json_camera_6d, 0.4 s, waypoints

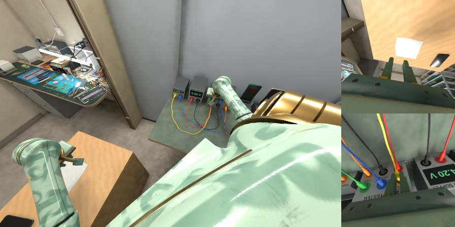R 290 -92 788, 13 27 96, -94 -26 20, 10. L -458 206 498, -38 44 81, -36 74 -57, 26. Base. Head -40 52. Camera 662, 0 -62 -78
{"right": {"position": [0.290, -0.092, 0.788], "rotation": [-0.302, 0.928, -0.218, -0.945, -0.261, 0.198], "gripper": 0.010}, "left": {"position": [-0.458, 0.206, 0.498], "rotation": [0.854, 0.507, 0.117, -0.361, 0.739, -0.569], "gripper": 0.026}, "base": [0.000, 0.000, 0.000], "head": [-0.698, 0.902]}

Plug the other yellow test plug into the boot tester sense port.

{"right": {"position": [0.296, -0.102, 0.796], "rotation": [-0.303, 0.929, -0.213, -0.944, -0.263, 0.200], "gripper": 0.000}, "left": {"position": [-0.458, 0.206, 0.498], "rotation": [0.854, 0.507, 0.117, -0.361, 0.739, -0.569], "gripper": 0.026}, "base": [0.000, 0.000, 0.000], "head": [-0.698, 0.902]}
